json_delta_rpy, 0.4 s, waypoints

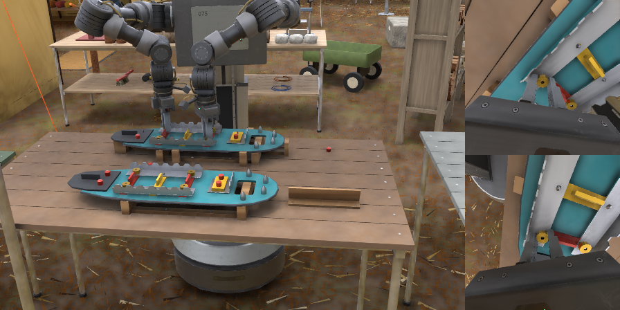R 367 -202 75, 0 0 -100, 93 38 0, 21. L 482 -47 76, 0 0 -100, -92 -39 0, 21. Base. Camera 2114 61 734, -91 -1 -41, 0 100 -3

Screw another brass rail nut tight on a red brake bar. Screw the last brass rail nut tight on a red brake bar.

{"right": {"position": {"x": 0.7, "y": -1.5, "z": -1.1}, "rotation": {"roll": 0.1, "pitch": 0.0, "yaw": -57.4}, "grip": 0.00}, "left": {"position": {"x": 0.3, "y": -0.1, "z": -3.2}, "rotation": {"roll": -0.1, "pitch": 0.0, "yaw": -58.0}, "grip": 0.00}, "base": {"forward": 0.1, "left": 0.0, "turn_left": 0.0}}
